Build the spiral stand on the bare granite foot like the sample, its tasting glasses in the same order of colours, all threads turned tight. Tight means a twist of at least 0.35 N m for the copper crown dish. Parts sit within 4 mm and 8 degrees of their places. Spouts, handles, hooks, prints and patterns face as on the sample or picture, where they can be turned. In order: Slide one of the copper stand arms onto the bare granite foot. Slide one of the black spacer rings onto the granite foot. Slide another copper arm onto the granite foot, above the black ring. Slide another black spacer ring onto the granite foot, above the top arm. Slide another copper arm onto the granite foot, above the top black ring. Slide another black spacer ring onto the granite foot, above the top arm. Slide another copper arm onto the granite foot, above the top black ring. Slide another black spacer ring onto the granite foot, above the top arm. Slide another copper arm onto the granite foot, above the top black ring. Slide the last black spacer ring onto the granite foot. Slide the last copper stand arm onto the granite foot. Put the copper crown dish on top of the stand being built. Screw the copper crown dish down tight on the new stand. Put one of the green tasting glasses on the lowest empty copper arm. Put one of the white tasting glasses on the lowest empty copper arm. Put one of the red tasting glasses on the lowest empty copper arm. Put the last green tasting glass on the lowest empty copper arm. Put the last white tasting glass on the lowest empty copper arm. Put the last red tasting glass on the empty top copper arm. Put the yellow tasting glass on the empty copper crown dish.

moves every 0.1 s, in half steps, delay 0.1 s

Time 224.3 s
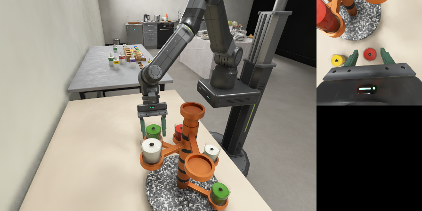C531 R496608366510587451402500479067e542485426

R501554503
R501538503
R501518503
hold
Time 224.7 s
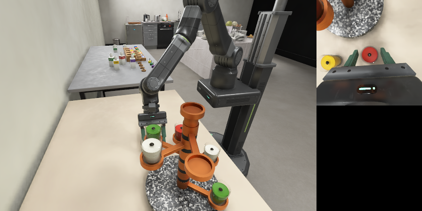C531 R497619366510587451402500479067e538491423

hold
R502498501500500500468
R502498501
hold
hold
